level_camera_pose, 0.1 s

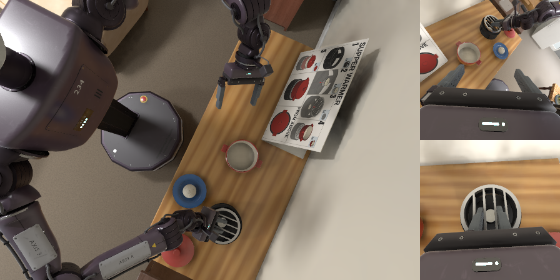R 48 1013 -238, 62 74 -25, -38 -1 -93, 28. L 86 787 185, -14 68 -72, -92 -36 -16, 110. Camera 1099, 0 100 9, 100 0 0
R512753191562574475462499407028 L521697296486568428408464484110

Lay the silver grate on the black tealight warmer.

R512756191562574475462500407018
